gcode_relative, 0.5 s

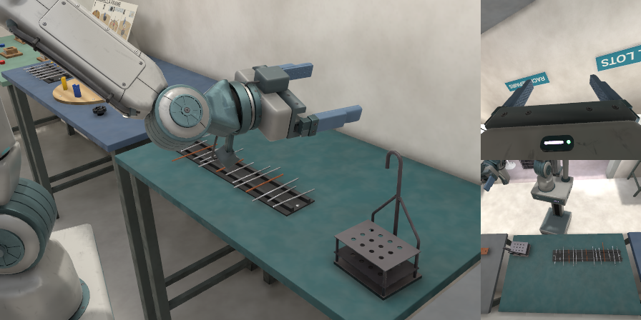R 520 -118 1255, 99 11 -7, -9 97 24, 110. Base. Camera 172 -741 1522, 29 84 -46, 93 -36 -7

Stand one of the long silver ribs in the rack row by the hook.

G91 G1 X0.6 Y1.6 Z0.1
M100 (base) 18.9 1.8 11.2
